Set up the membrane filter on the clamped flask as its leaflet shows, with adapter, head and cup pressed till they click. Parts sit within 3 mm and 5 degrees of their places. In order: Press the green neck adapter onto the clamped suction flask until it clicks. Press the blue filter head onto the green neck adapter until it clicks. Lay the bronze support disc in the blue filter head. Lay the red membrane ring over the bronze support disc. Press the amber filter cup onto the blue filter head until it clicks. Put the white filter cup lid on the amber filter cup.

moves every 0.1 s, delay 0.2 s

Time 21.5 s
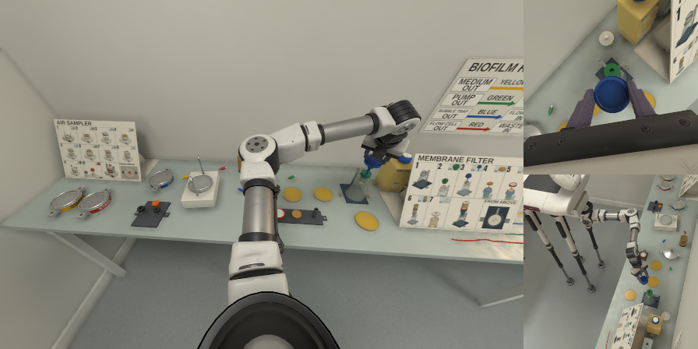C542 R602598377531586541579500439050e498564335

R519504524
R514505518
R508507511
R503508505
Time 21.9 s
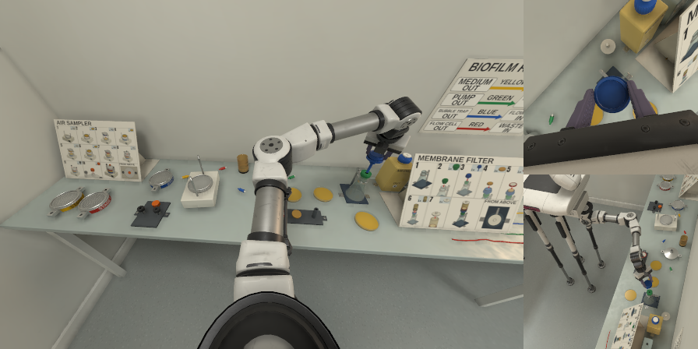C542 R609599386531586540579500439050e507565335

R501509502
R500509500
R500509500
R500506500
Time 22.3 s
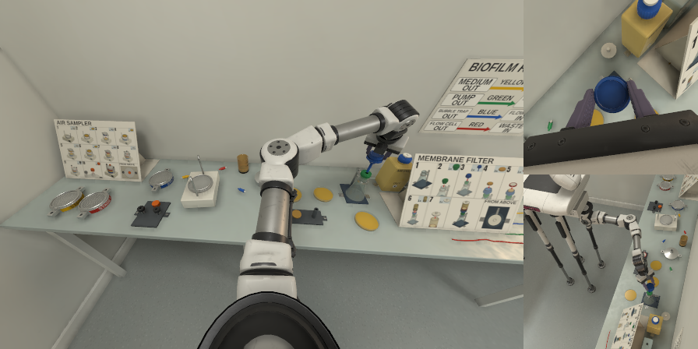C542 R611602389531586540579500439050e510567335

hold
hold
hold
hold
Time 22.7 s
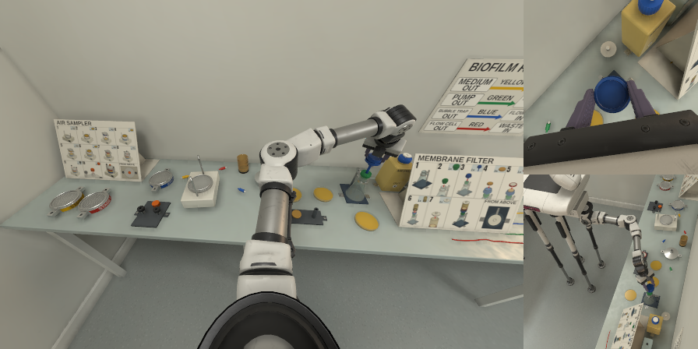C542 R611605389531586540579500439050e510568335

R500509500
R500519500
R500523500
R500521500
R500517501
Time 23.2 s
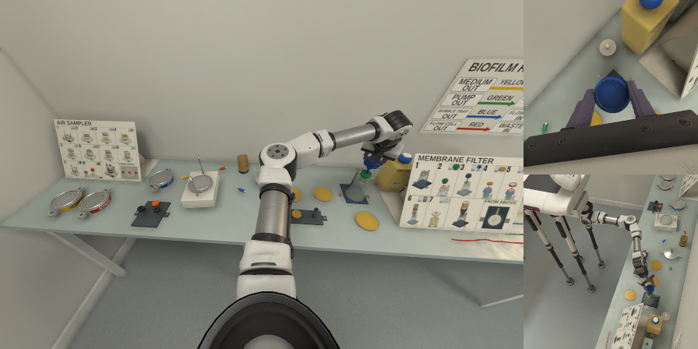C542 R611610389531586540579500439050e509570336

R500513501
R501511501499500500500
R501513502
R502516503
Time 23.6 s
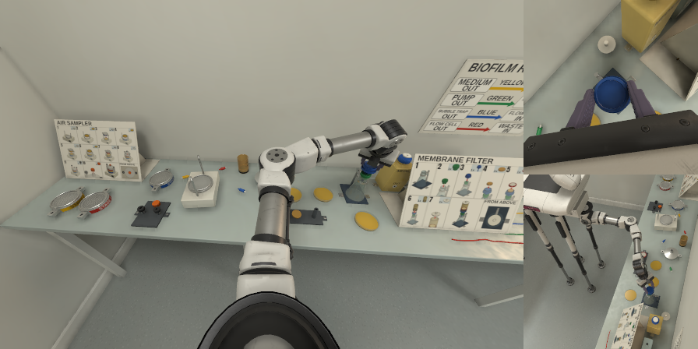C542 R612616390531586541579500439050e509573336

R502518503498500501500
hold
hold
R501511502499500501500
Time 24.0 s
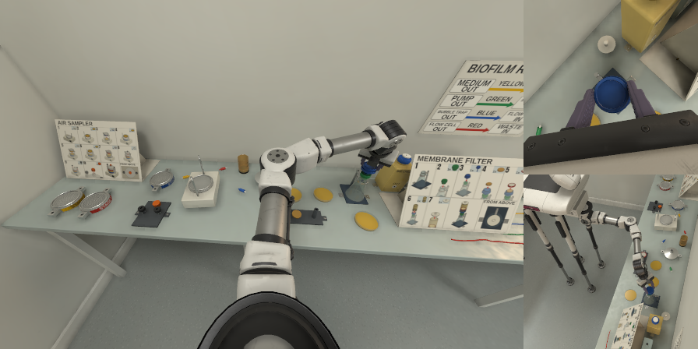C542 R612616390531586540579500439050e510574337

R501504502499500500500
R500500501500500500500
R500497500
hold
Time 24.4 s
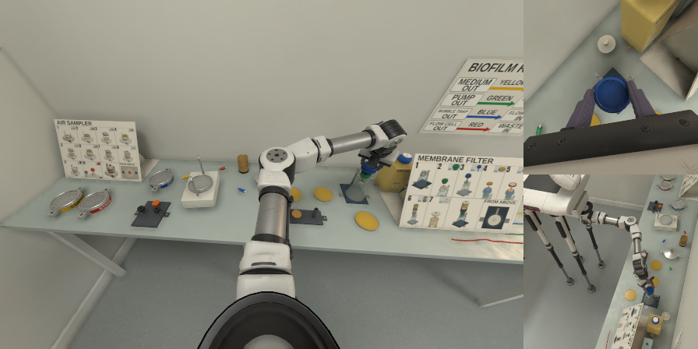C542 R611616389531586540579500439050e509573336

hold
R500497500500500499517
hold
hold
hold
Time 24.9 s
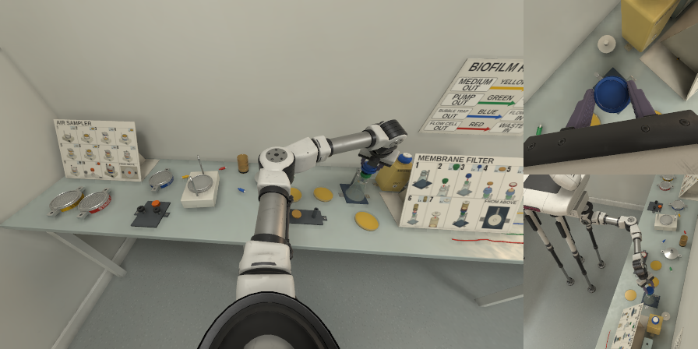C542 R611616389531586541579500439050e508573336

R500498500
hold
hold
hold
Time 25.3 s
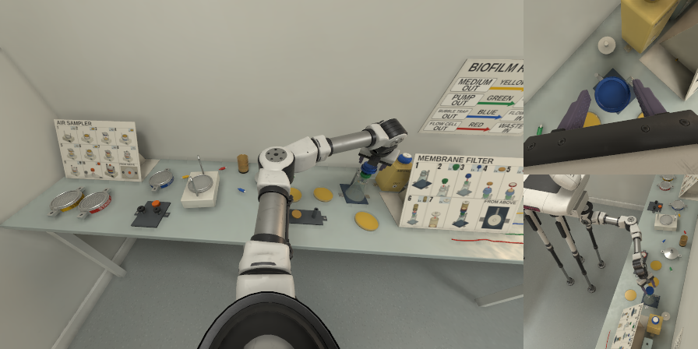C542 R611615389532586541579500439067e509573336

hold
R496492495
R490484490500499501500
R481481488500498501500
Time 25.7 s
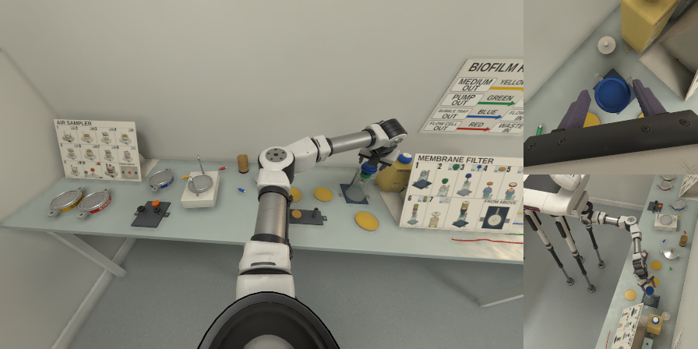C542 R611615389532586541579500439067e508573336

R472486489499498500491e471495500
R460497494499496500500e463503500
R452508499499495500500e456507498
R449514501499495500500
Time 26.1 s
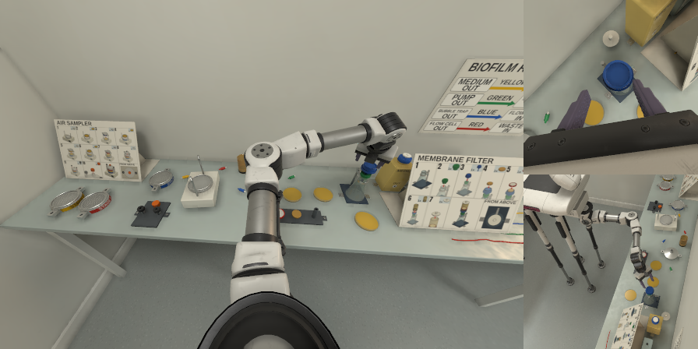C542 R601608384530586541581500441067e500569336

R449516502499494500500
R449517500499493501500
R450519498499493501500
R451520495500493501500
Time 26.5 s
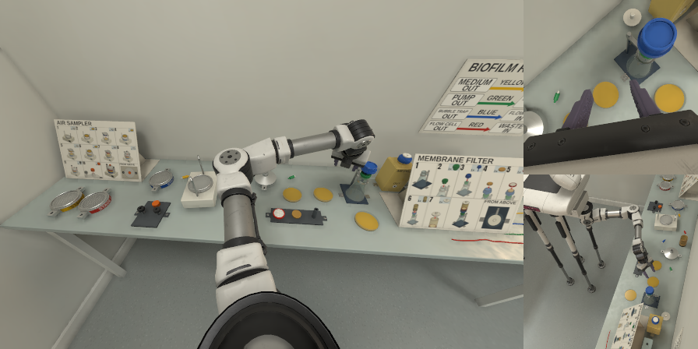C542 R580614385527586543586499448058e481573334

R452521492500493500500
R454524488499493500500
R456526485499494501500
R459528481500494501500
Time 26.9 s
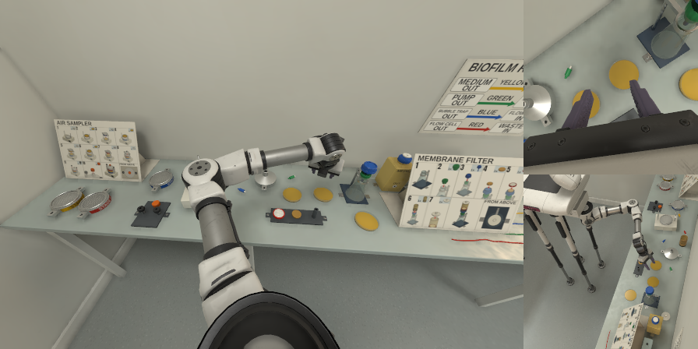C542 R559622382522586546591499458058e463577329

R463531477500494500500
R470534473500495500500
R477535471500495500500
R485534472
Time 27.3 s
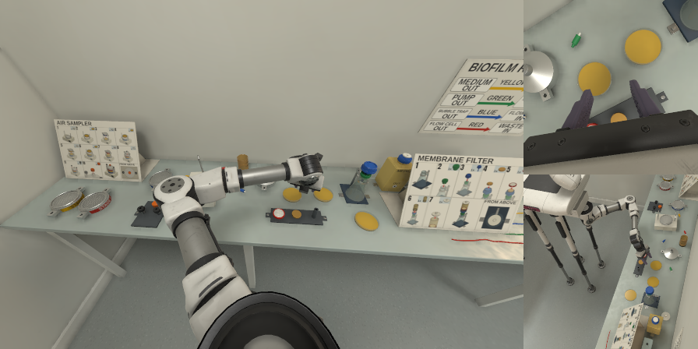C542 R542635373518586547594499466058e448583320

R491532474499498501500
R496525482
R498517490
R500509496500500500500
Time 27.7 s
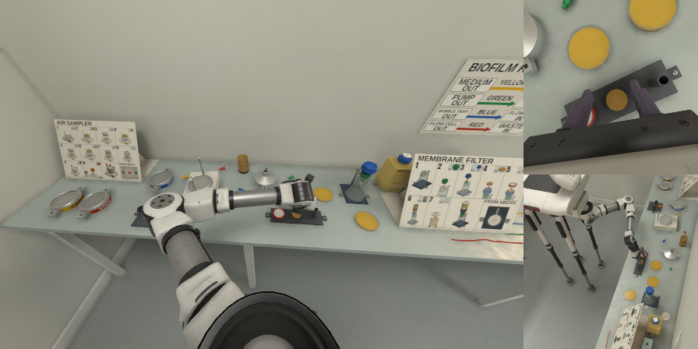C542 R536649361516586548595500470058e440591313

R500503499
hold
hold
R501505499
R502510498500501500500
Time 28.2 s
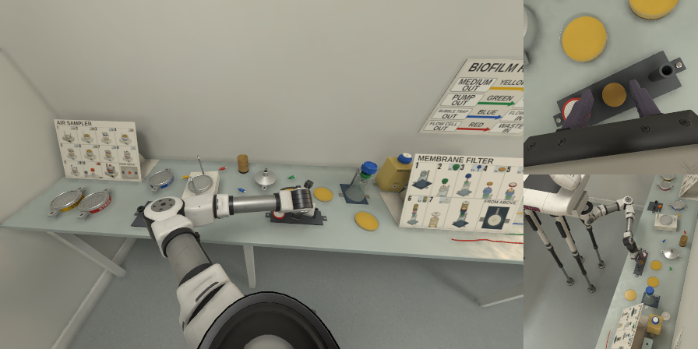C542 R536652360515586548595500470058e440594312

R502510498
R500505500
R500502500
R500501500
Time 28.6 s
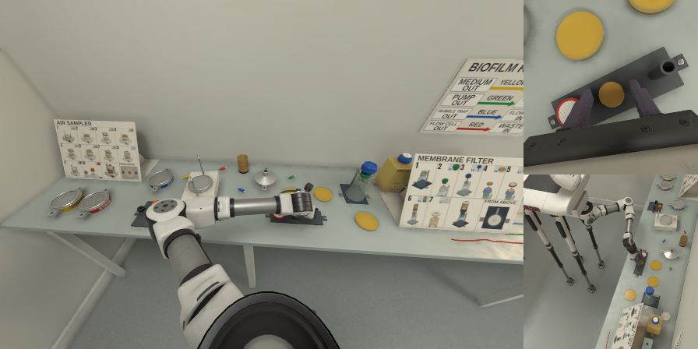C542 R537655359516586548595500469058e440596312

R500501500500500500478
hold
hold
hold
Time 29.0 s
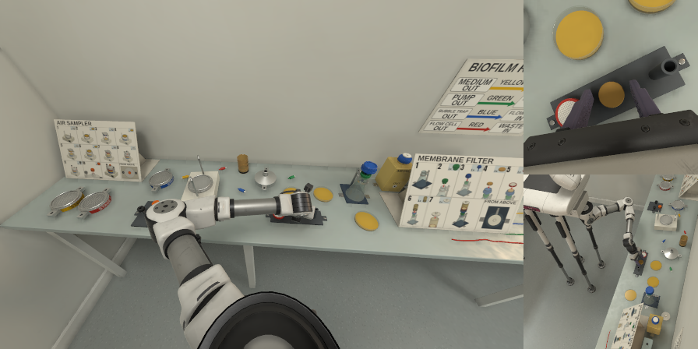C542 R537656359516586548595500469057e440596312

hold
R500500500500500500495
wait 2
R501488501500500500506
R504476503500501500500
R514466509500503500500
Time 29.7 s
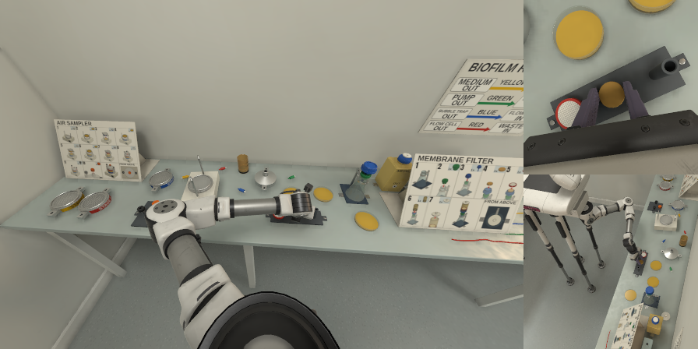C542 R537656359516586548595500469039e440596312

R524461515500505500500
R533462517499506500500
R540465517500507500500
R544469516500508500500
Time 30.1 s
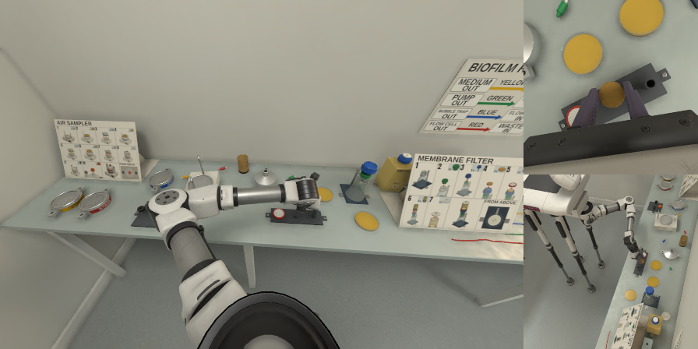C542 R542643363518587547594500465039e444589317

R545471514500508500500
R546472512500508499500
R547473510501508499500
R548474509501508500500
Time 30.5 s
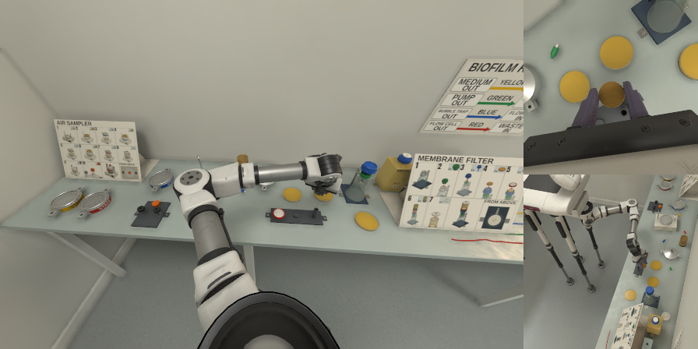C542 R560629370522587544589500455039e459582327

R548474509501508500500
R548474508500507499500
R547474508500506499500
R544477510501504499500
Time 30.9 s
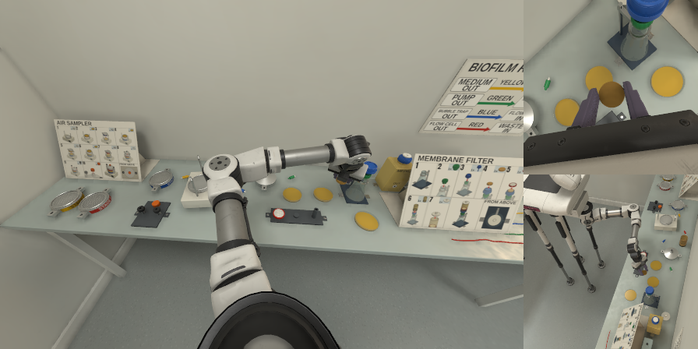C542 R580618374527587541583500445039e477576334

R540481511501503499500
R529488510
R518494508
R508498505
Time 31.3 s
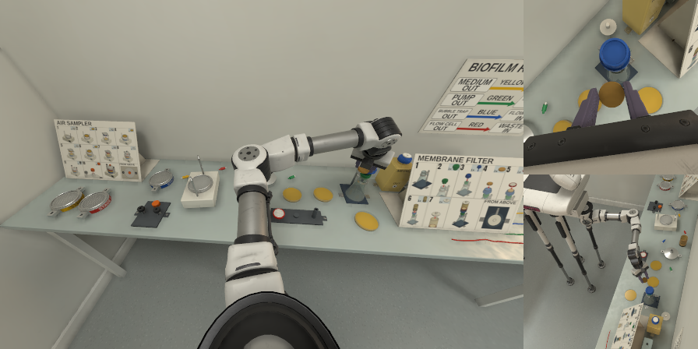C542 R599608378531587539579499439039e495571336

hold
hold
hold
R504500506
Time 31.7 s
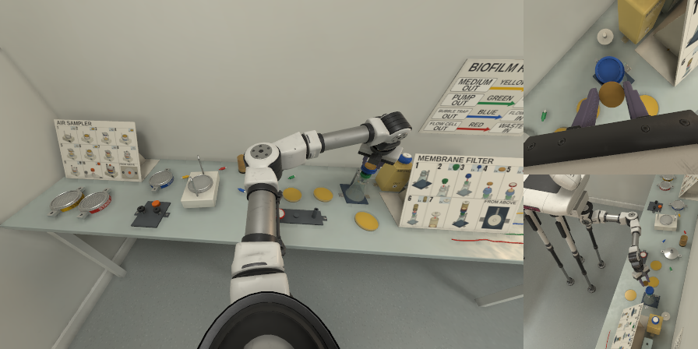C542 R604607380531586539579499439039e500570336

R510500513500501500500
R514502517
R515505518
R511506514
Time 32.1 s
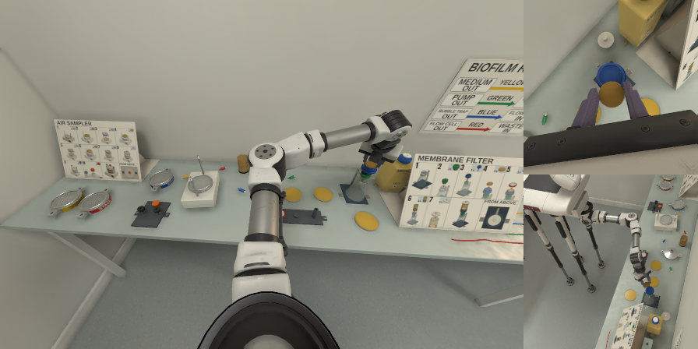C542 R607607384532586539578499438039e503570336

R506507508
R503507503
R501508501
R500507500
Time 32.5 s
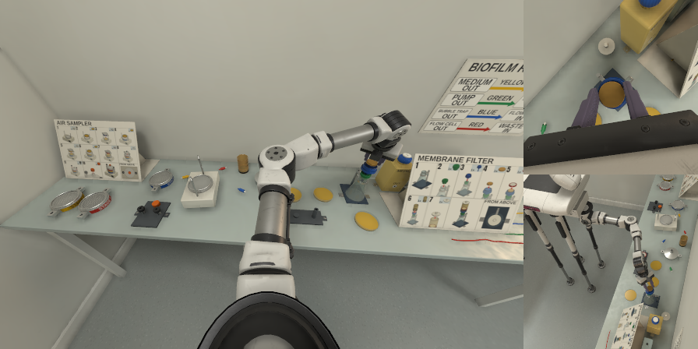C542 R611610389532586539578499438039e509572336

R499506500
hold
R500502500
hold
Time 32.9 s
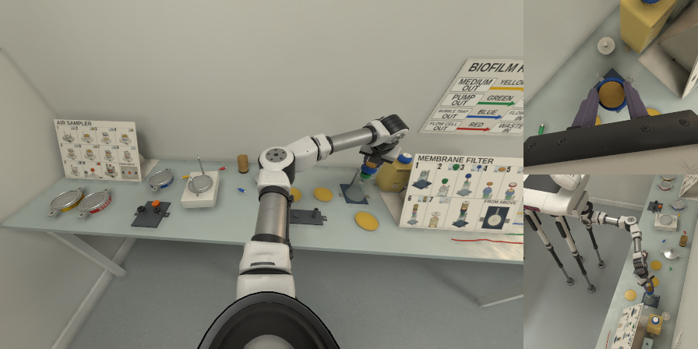C542 R611612389532586539578499438039e509573336

hold
R500502500500500501525
hold
R500502500500500500500
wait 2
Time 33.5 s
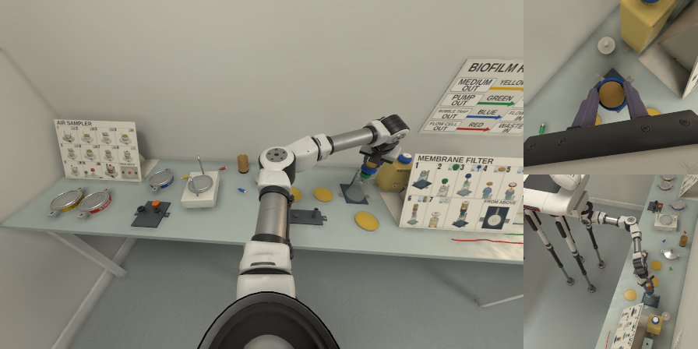C542 R611612389532586540578500438039e509573336

hold
hold
hold
hold
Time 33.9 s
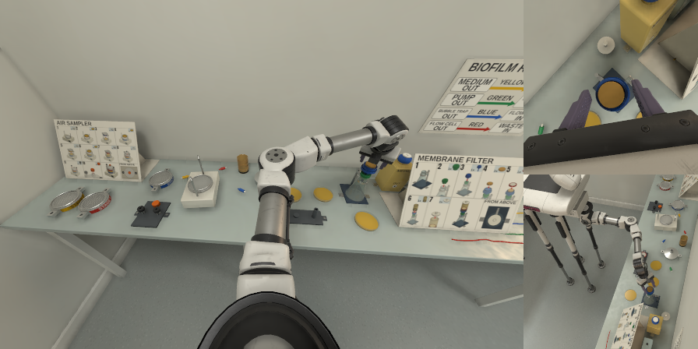C542 R611613389532586539578499438064e509573336

hold
R495492495500500500504
R487486489500499500500
R473490484500497500500
R461499481499495500500
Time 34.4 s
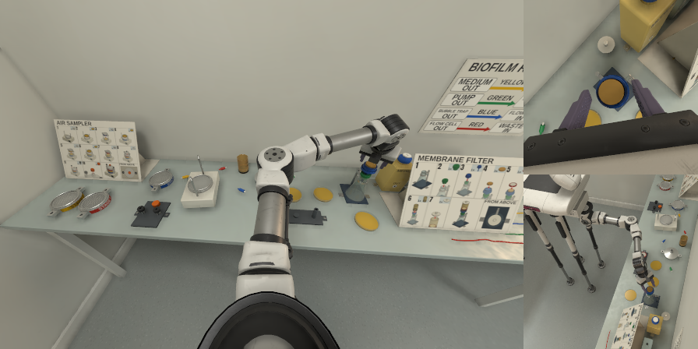C542 R610611388532586540579500438064e508573336

R454510482499493501500
R452517484499492501500
R452522486499492501500
R452525487499491500500
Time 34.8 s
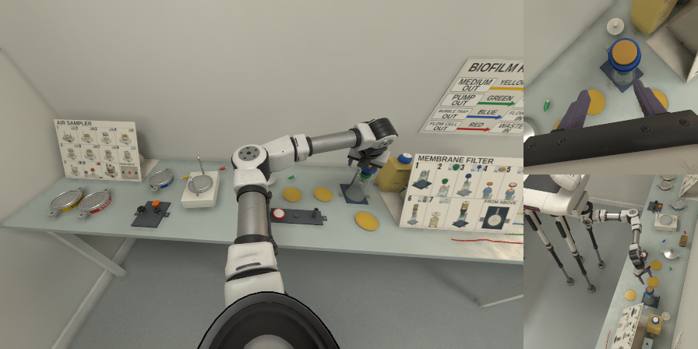C542 R593612380528586542583500445068e493571336

R453527488499491500500
R453526489499490501500
R453526489499490501500
R453526489500490501500
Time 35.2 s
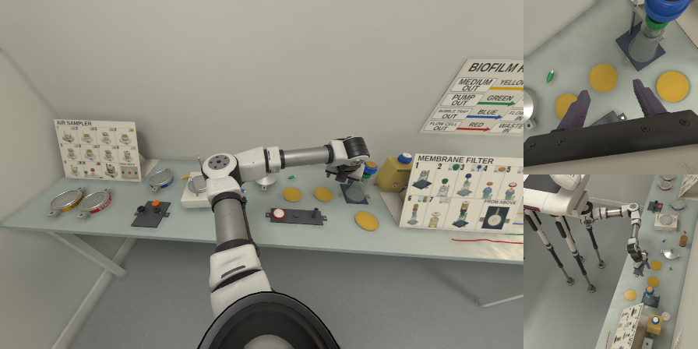C542 R573622374522587544590499456068e474576333

R453527489500490500500
R453527489500491500500
R453525489500492501500
R453525489500492501500
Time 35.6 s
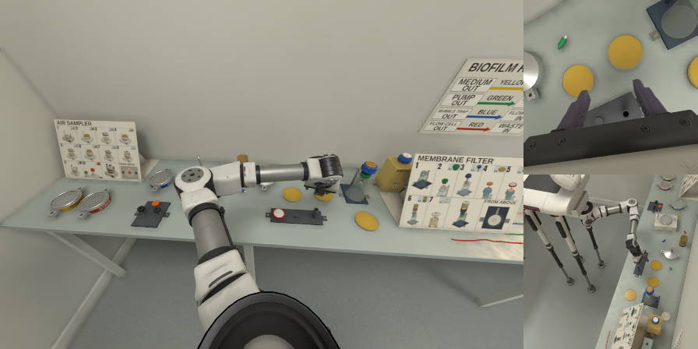C542 R553633370515587547595499470068e458581326

R452525489500492500500
R453524488500493500500
R457522488500496500500
R462520490500498500500
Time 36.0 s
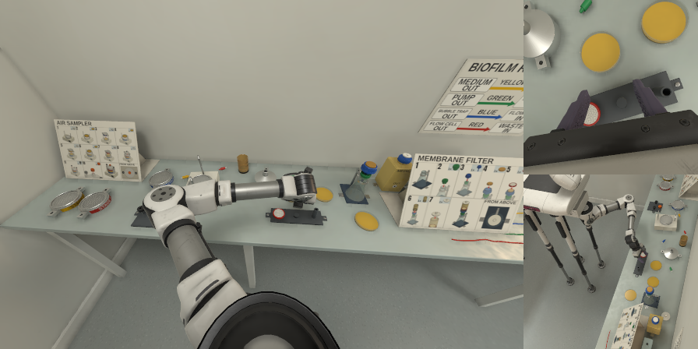C542 R532644365510587549598500481068e442587315

R473516493
R484512496500499501500
R494507498
hold
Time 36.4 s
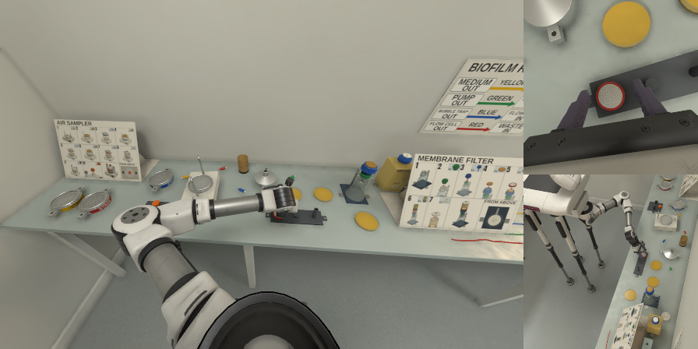C542 R519651361508587549599499484068e430590303

R500500500
hold
R500501500
R500506500
R500511500
R500510500
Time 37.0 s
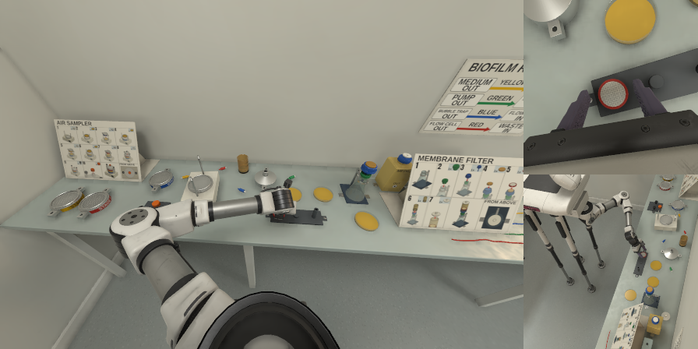C542 R518653361507587550599500485068e429591301

R500506500
R500503500
hold
hold
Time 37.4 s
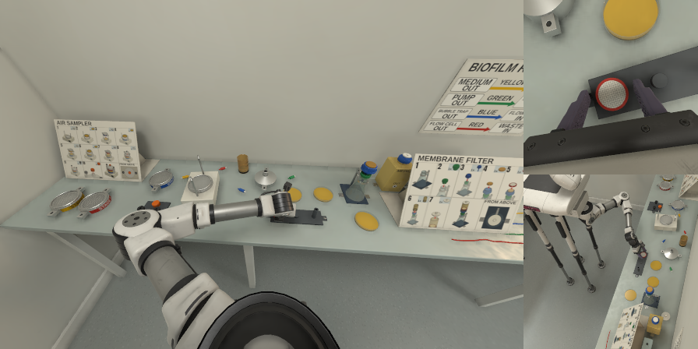C542 R518656361508587550599500485068e430593301

R500500500500500500479
hold
hold
hold
hold
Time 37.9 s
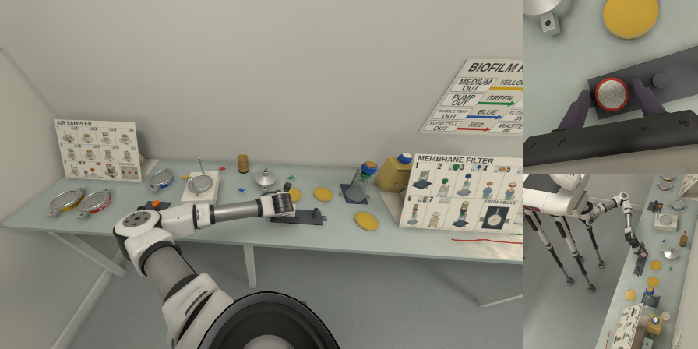C542 R518656361508587550599500485059e430593301

hold
hold
R500500500500500500496
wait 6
R502488500500501500507
R507476501500502500500
R519466503499504500500
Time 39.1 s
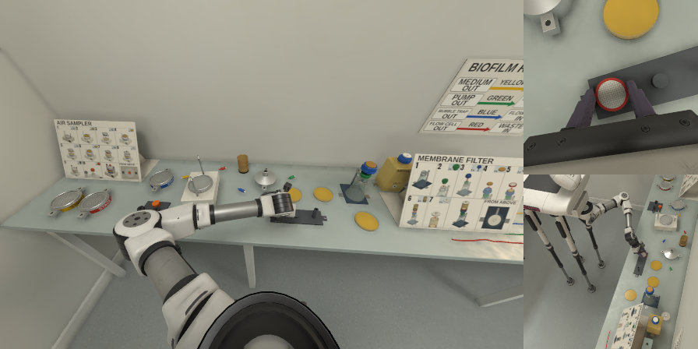C542 R518656361508587549599500485050e430593301

R532461506499506500500
R541461508499507500500
R545464509500508500500
R546467508500510500500
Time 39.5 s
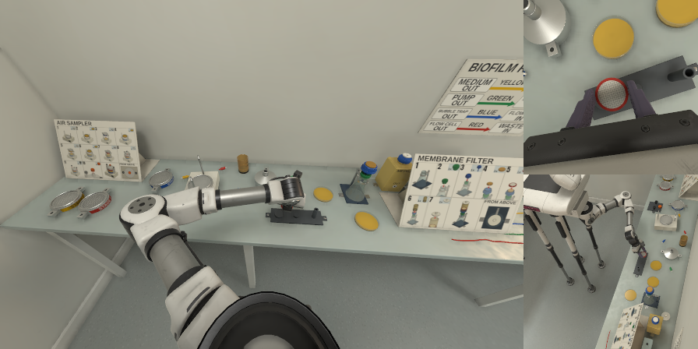C542 R527641362511587548598500478050e434587307

R548469508500511500500
R549471509500510499500
R549472510500510499500
R549473510500511499500
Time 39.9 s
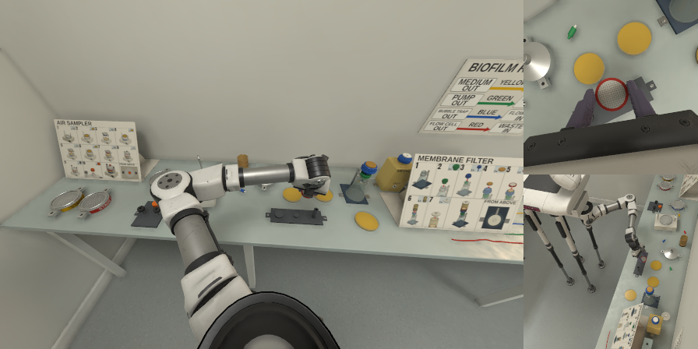C542 R547627366517587546593500464050e448579320

R550474509501511500500
R551476509501510500500
R552477510501509499500
R552479511501508499500
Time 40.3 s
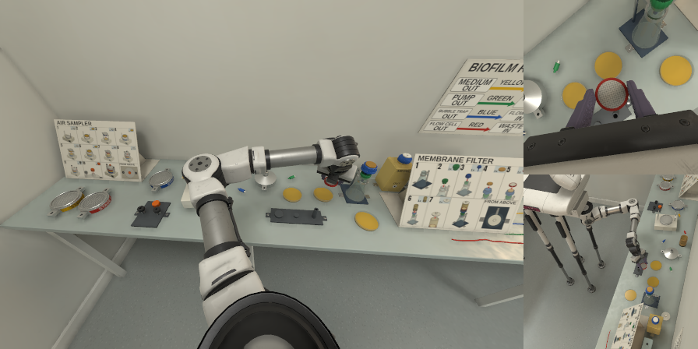C542 R569616370524587542587500450050e464574329

R552481512501507499500
R549485513501505499500
R544490513501504499500
R532495510
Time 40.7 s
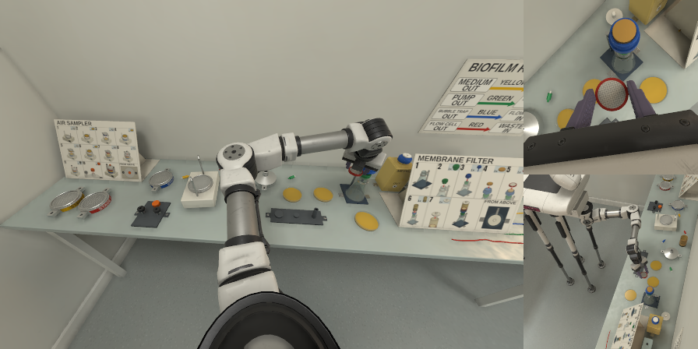C542 R591608375530587540580500441050e484569335

R520498508
R509499505
hold
hold
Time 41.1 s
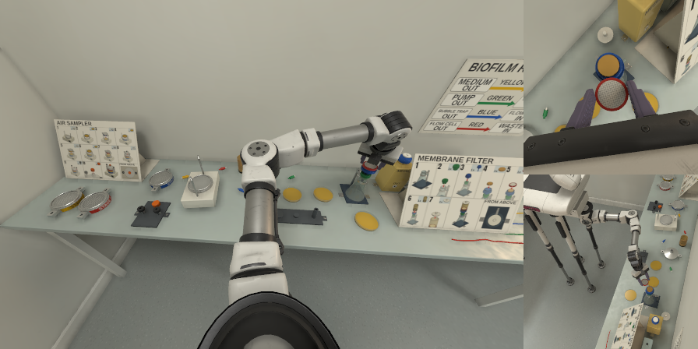C542 R603606379531586540579500439050e498568336

hold
R506500507
R512501514
R515503519
R515504520
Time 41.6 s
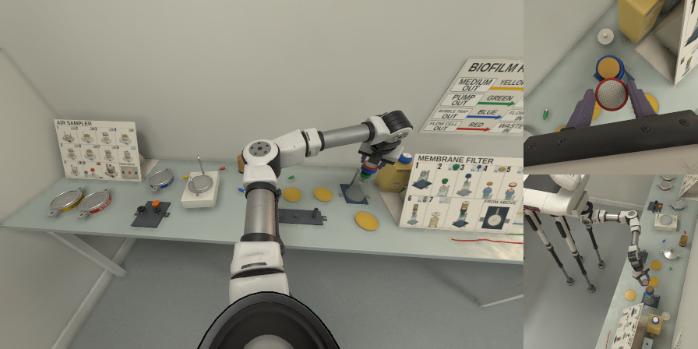C542 R604605381531586540579500439050e500568336

R511505515
R507507509
R503508504
R501509501
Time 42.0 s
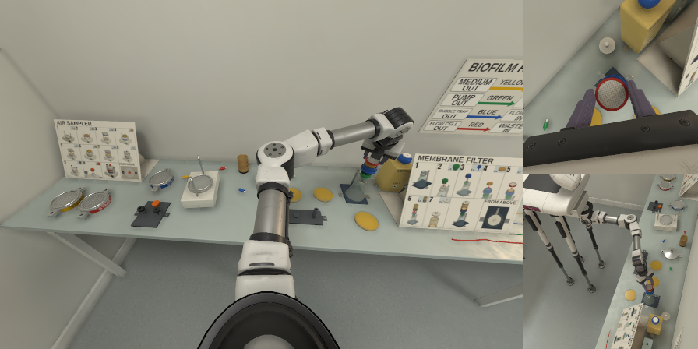C542 R610607388531587539579500439050e508569336

R500509500
R500508500
hold
R500501500
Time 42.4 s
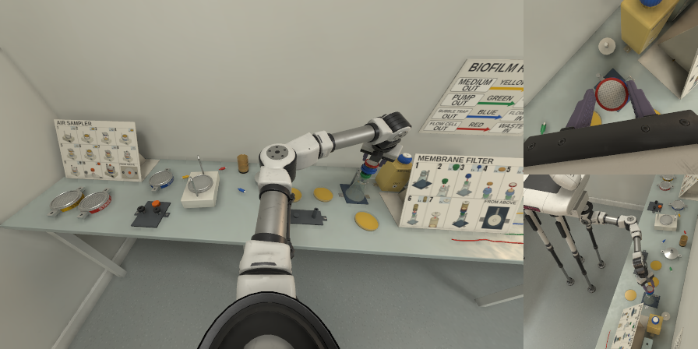C542 R611611389531586540579500439050e509571336

hold
hold
R500501500500500500524
hold
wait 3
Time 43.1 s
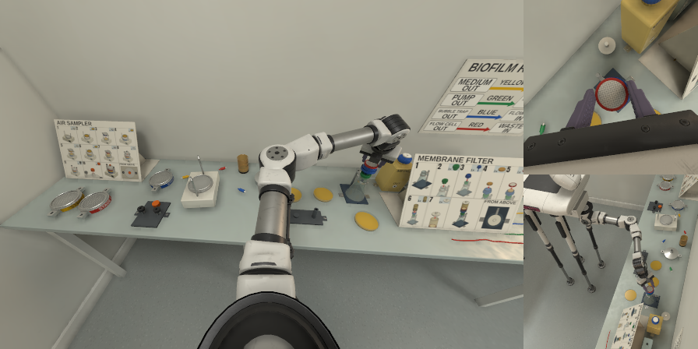C542 R611612389531586540579500439056e509571336

hold
hold
hold
R494492495499500500506
R486484490499499501500
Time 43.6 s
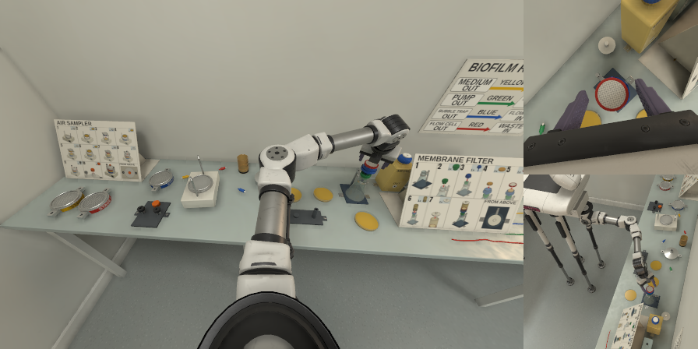C542 R611612389531586540579500439074e509571336

R471481489500496501500
R458484489499494500500
R448490492498493500500
R445494494498492501500
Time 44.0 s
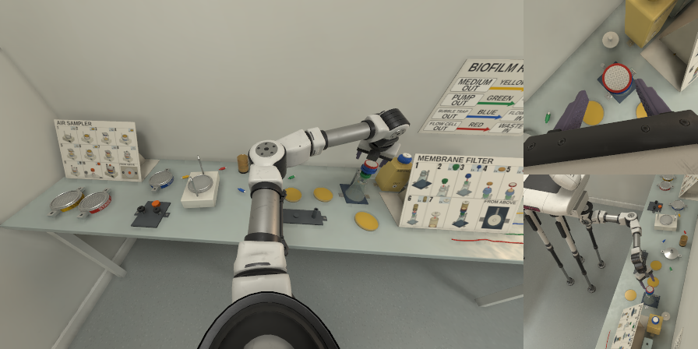C542 R602606385529587541581500442078e503568336

R444498497498491501500
R444500498498490501500
R444502500498489501500
R444502501499488501500
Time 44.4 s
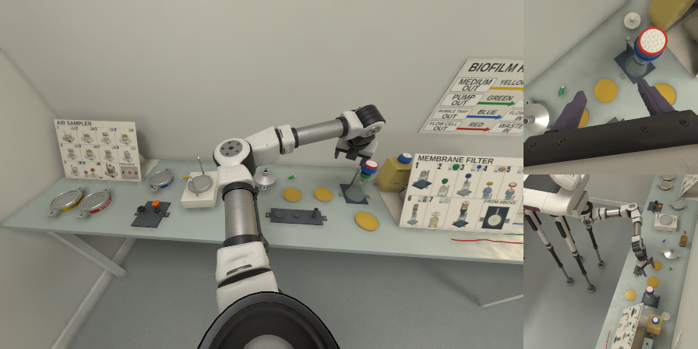C542 R579603383524588542588499452080e483566334

R444503502499488501500
R444504502499488501500
R444506503499488501500
R444506504499488501500e466506482
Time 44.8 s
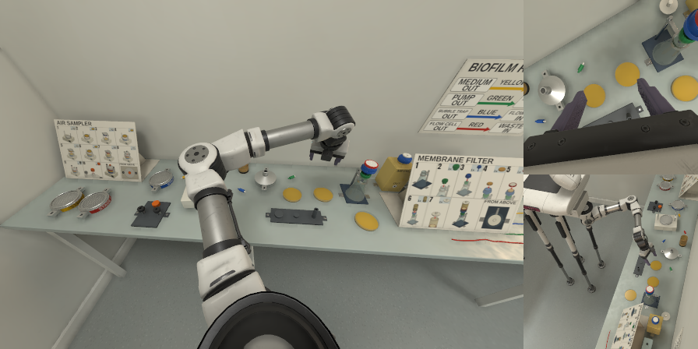C542 R555604383515588544595500468080e465565328

R445506505499487501500
R445507506500487500500
R445508506500487500500
R444507507501487501500
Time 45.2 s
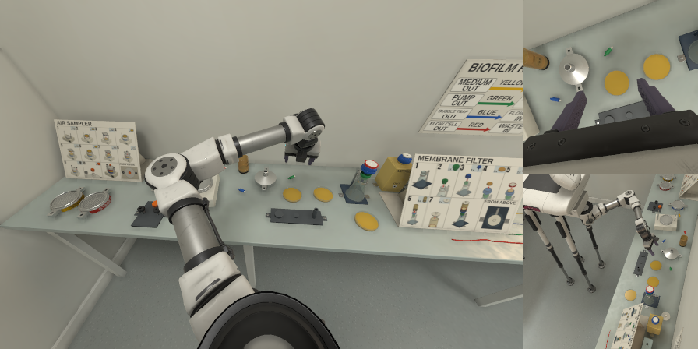C542 R532607385506589545599500486080e450567321

R445507507501488501500
R445508508501488501500
R445508509501488500500
R446508509501489500500
